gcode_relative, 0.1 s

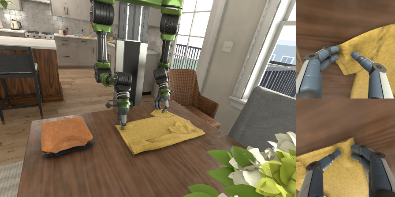R 498 -118 17, -1 0 -100, -100 -3 1, 25, tips 0 -21 144, 12 21 146, -12 21 146. L 338 154 17, 0 0 -100, 96 29 -1, 30, tips 0 23 144, 12 -24 146, -12 -24 145. Base. Camera 1158 -210 465, -87 28 -39, 26 96 12

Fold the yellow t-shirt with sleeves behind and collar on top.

T1 G91 G1 X0.8 Y0.1 Z0.1 A0.0 B0.0 C0.0 S0.5
T1 M100 (thumb) 0.0 9.9 -4.9
T1 M100 (index) 0.0 -7.9 -2.7
T1 M100 (middle) 0.0 -7.8 -2.7
T2 G91 G1 X2.1 Y0.9 Z0.0 A0.0 B0.0 C0.0 S0.0
T2 M100 (thumb) 0.0 -9.7 -6.3
T2 M100 (index) 0.0 9.3 -3.7
T2 M100 (middle) 0.0 8.1 -3.7
